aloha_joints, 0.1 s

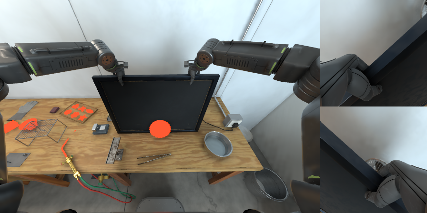R joints 114 34 -115 82 85 -58 50, 649 -167 1243, -5 0 -100, 100 3 -5, 6, tips 13 27 103, 17 45 106, 4 46 105, -11 46 103, -24 49 92. L joints 118 38 -120 86 86 -56 51, 640 203 1241, -5 0 -100, -100 -2 5, 6, tips 13 -27 103, 18 -45 106, 1 -45 105, -12 -45 103, -23 -49 91. Torso joints 898. Base. Head 0 46. Camera 140 0 1569, 69 0 -72, 0 -100 0
[2.052, 0.660, -2.096, 1.493, 1.503, -0.980, 0.894, 0.07, 0.013, -0.027, 0.103, 0.018, -0.045, 0.106, 0.001, -0.045, 0.105, -0.012, -0.045, 0.103, -0.023, -0.049, 0.091, 1.985, 0.593, -2.002, 1.439, 1.482, -1.005, 0.877, 0.08, 0.013, 0.027, 0.103, 0.017, 0.045, 0.106, 0.004, 0.046, 0.105, -0.011, 0.046, 0.103, -0.024, 0.049, 0.092, 0.898, 0.000, 0.000, 0.000, -0.001, 0.799]

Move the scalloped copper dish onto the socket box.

[2.072, 0.661, -2.086, 1.492, 1.528, -1.015, 0.882, 0.00, 0.017, -0.062, 0.086, 0.015, -0.020, 0.093, 0.004, -0.036, 0.099, -0.009, -0.034, 0.098, -0.024, -0.048, 0.091, 2.004, 0.592, -1.992, 1.437, 1.507, -1.041, 0.869, 0.00, 0.017, 0.061, 0.085, 0.016, 0.023, 0.094, 0.004, 0.037, 0.099, -0.009, 0.037, 0.098, -0.023, 0.045, 0.091, 0.899, 0.000, 0.000, 0.000, -0.003, 0.799]
